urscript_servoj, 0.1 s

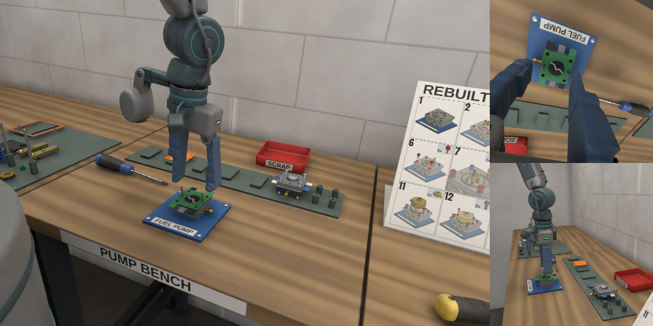R joints 21 32 127 13 24 -32, 421 -125 77, -1 10 -100, 0 100 10, 59. Torso joints 291. Base. Camera -52 -417 372, 85 30 -43, 36 -93 7
servoj([0.3627, 0.5572, 2.2181, 0.2194, 0.4192, -0.5617])
rq_move(89)
set_torso([0.291])
set_base([0.000, 0.000, 0.0000])

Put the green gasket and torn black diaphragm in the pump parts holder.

servoj([0.3668, 0.5574, 2.2349, 0.2603, 0.3912, -0.5839])
